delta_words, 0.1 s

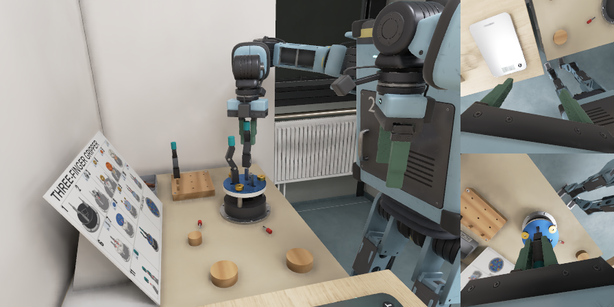R 43 261 857, -1 100 -2, 95 0 -32, 19. L 251 192 453, 0 100 0, 30 0 95, 94. Base. Camera 473, -1 33 94, 100 4 0

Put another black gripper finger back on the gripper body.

R down 6 close 19 L right 0
